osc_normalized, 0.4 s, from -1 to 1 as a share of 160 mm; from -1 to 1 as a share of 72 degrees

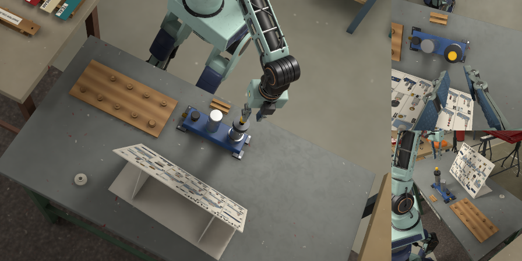R 313 415 277, -4 -5 -100, -69 72 -1, 31. Base. Camera 978 559 1495, -38 -18 -91, -64 75 12

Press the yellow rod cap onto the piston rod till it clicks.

done
